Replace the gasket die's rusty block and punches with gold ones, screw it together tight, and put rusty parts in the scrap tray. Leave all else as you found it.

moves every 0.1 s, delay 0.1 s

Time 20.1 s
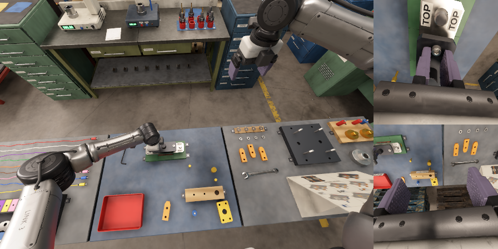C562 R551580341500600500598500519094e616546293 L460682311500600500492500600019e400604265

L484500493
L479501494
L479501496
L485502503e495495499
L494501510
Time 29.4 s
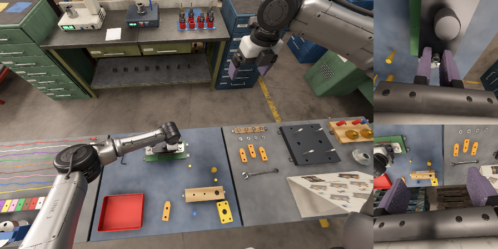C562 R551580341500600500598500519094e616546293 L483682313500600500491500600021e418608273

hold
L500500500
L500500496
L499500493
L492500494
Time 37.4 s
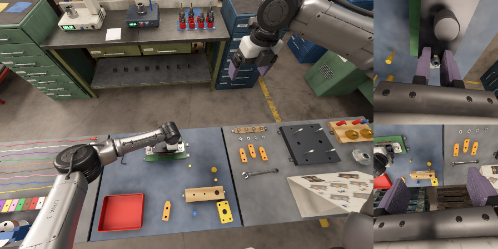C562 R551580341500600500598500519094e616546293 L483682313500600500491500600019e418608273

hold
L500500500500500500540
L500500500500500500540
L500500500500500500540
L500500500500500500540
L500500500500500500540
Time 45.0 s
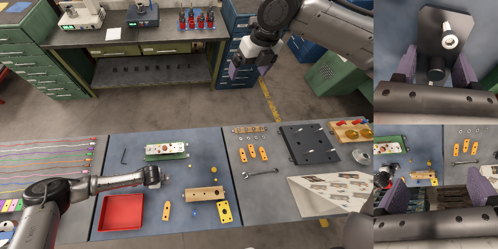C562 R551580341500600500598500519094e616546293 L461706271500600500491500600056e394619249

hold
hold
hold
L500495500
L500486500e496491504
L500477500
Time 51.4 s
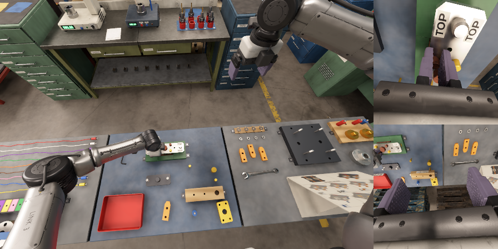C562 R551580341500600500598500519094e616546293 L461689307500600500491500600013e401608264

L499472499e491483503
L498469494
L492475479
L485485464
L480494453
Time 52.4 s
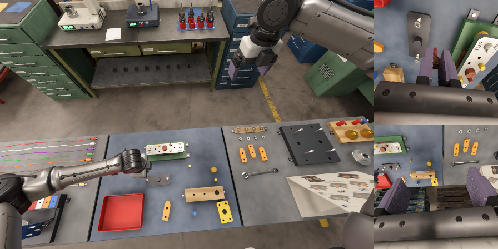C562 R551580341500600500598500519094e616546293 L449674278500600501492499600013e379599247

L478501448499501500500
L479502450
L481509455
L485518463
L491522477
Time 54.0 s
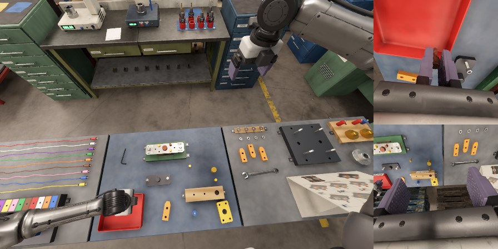C562 R551580341500600500598500519094e616546293 L435689246500600500493500600013e368602224

L500516499
L500512499
L500508500
L500504500
hold
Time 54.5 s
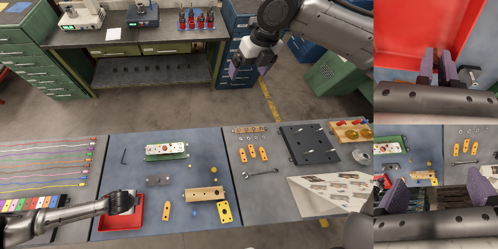C562 R551580341500600500598500519094e616546293 L436697245500600500493500600013e370607224

hold
hold
L500500500500500500511
hold
hold
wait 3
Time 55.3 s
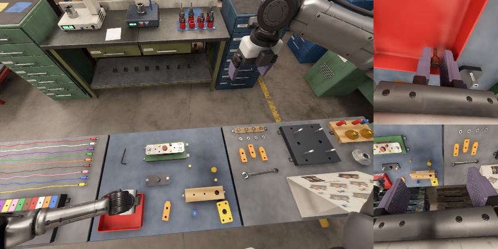C562 R551580341500600500598500519094e616546293 L436697245500600500493500600023e370607224

L500495501e499495504
L500485501
L502477505
L507472511
L515476524
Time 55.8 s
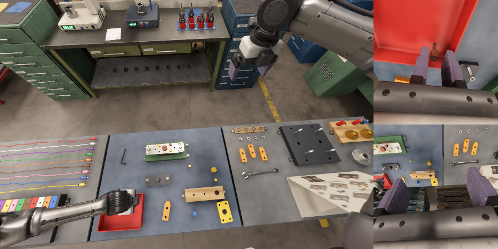C562 R551580341500600500598500519094e616546293 L436692246500600500493500600024e369604225

L522485537
L527492544
L528494546
L528494546
L527494546500499500500
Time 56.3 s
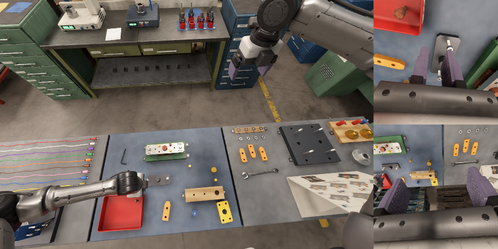C562 R551580341500600500598500519094e616546293 L447684264500600500493500600024e376604240

L528494546e528499536
L528494546
L528493547
L527494546
L527494545
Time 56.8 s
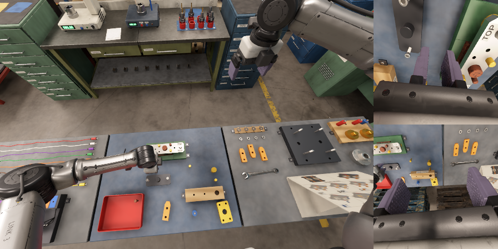C562 R551580341500600500598500519094e616546293 L461681289500600500492500600024e392605258

L528494546
L527496545501499500500
L525500542
L519508532
L511518519
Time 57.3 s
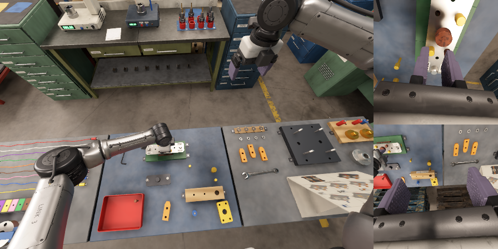C562 R551580341500600500598500519094e616546293 L475679312500600500492500600024e410605271

L504524507
L501524501e509509499
L500516499
L500507499
hold
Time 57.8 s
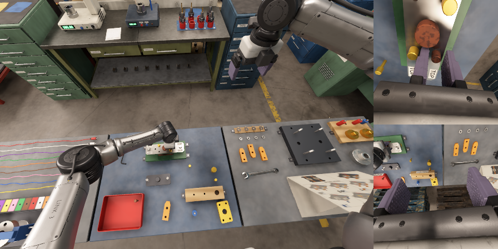C562 R551580341500600500598500519094e616546293 L479688317500600500492500600024e418609272

hold
L499500500500500500476
hold
hold
hold
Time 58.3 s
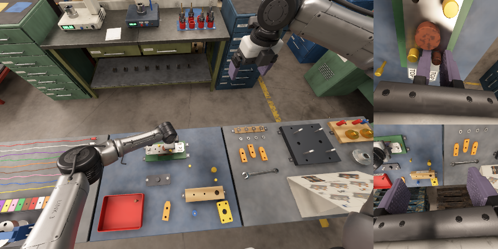C562 R551580341500600500598500519094e616546293 L478689317500600500492500600014e418610272

hold
hold
L500498500
L500490500
L500480500
L500472499
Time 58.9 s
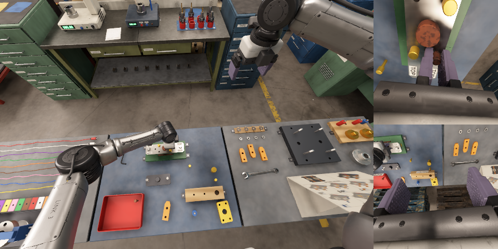C562 R551580341500600500598500519094e616546293 L478686317500600500492500600013e418609272

L497470496
L488476483
L478484470
L471492459
L470497455e460495476
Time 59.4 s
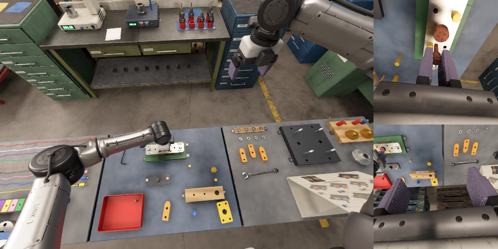C562 R551580341500600500598500519094e616546293 L472674308500600501492499600013e407603270

L469500454499501500500e461494474
L468501455
L468501455
L469500454
L469500454
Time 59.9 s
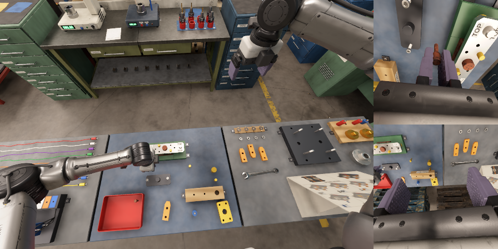C562 R551580341500600500598500519094e616546293 L456674284500600500492500600013e387601256

L468500455
L468500455500501500500
L468500455
L469501454
L470502456e477487457
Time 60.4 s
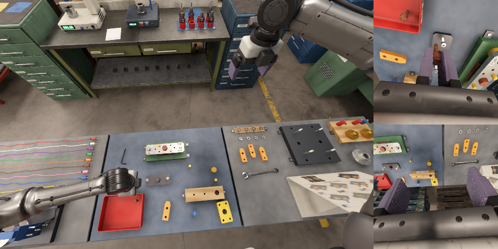C562 R551580341500600500598500519094e616546293 L439674261500600500493500600013e370597235

L473510462
L479519470
L488523482
L495521493
L499512500
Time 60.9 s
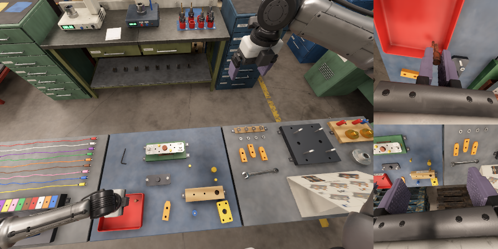C562 R551580341500600500598500519094e616546293 L429681245500600500493500600013e363594218

hold
L500500500
hold
L500501500
L500508500
L500515500
L501521500
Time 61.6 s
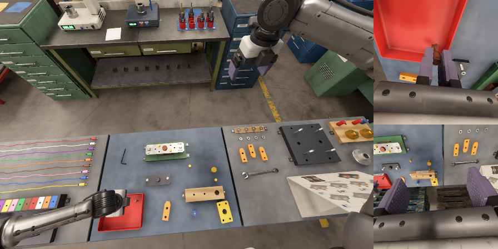C562 R551580341500600500598500519094e616546293 L429685245500600500493500600013e364597218

L501522500
L500520500
L499516500
L499511500
L501508500
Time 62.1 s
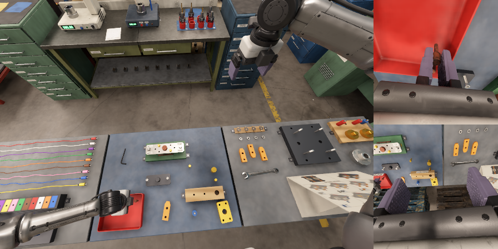C562 R551580341500600500598500519094e616546293 L429695245500600500493500600013e366602220

L500504500
hold
hold
L500500500500500500511
hold
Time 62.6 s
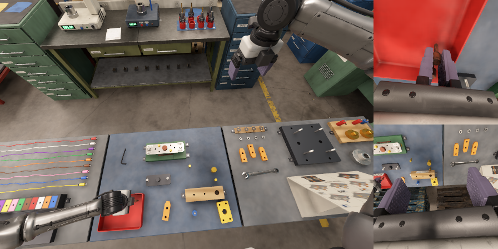C562 R551580341500600500598500519094e616546293 L429697245500600500493500600013e367603220

hold
hold
hold
hold
L500494500
L500485500
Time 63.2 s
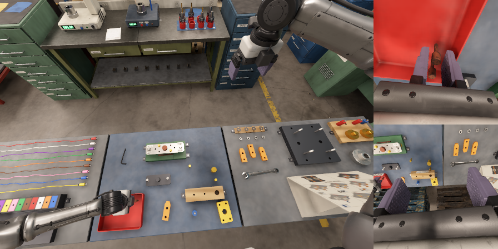C562 R551580341500600500598500519094e616546293 L429697245500600500493500600024e367603220

L503476505e496487503
L508472514
L516476527
L524486538
L529492546
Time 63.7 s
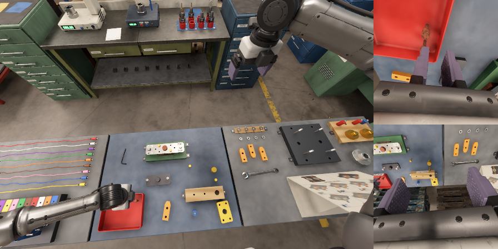C562 R551580341500600500598500519094e616546293 L433686252500600500493500600024e366599224

L530494548
L529494548500499500500
L528494547
L529494547e529501539
L529493548
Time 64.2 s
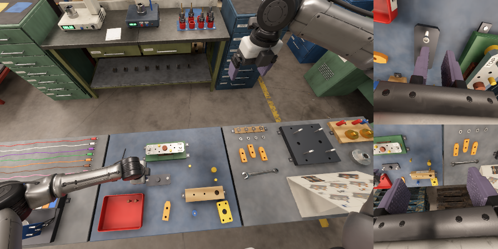C562 R551580341500600500598500519094e616546293 L448682277500600500492500600024e379603245

L529493548
L529494547
L528494546
L527494544
L522495536500499500500
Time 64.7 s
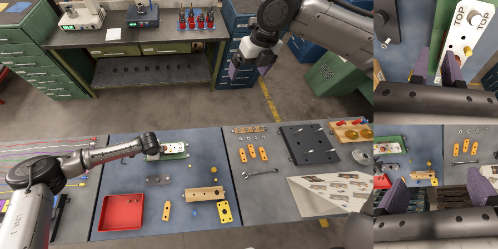C562 R551580341500600500598500519094e616546293 L463679302500600500492500600024e396603262

L517497527
L510498516
L504499507
hold
hold
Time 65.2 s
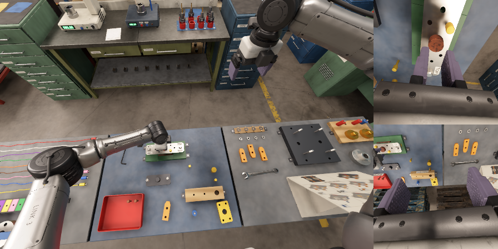C562 R551580341500600500598500519094e616546293 L470678312500600500491500600024e406603269

hold
L500500500500500500516
hold
hold
hold
hold
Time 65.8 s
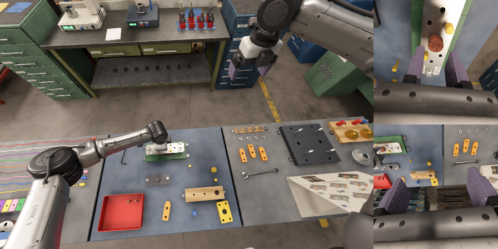C562 R551580341500600500598500519094e616546293 L470678312500600500492500600040e406603269

hold
L500504500
L500511500
L500517499
L500520499
L500520500e506507500
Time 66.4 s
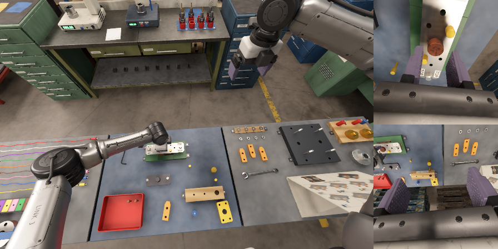C562 R551580341500600500598500519094e616546293 L470682312500600500491500600040e407605269

L500517500
L500512500
hold
hold
hold
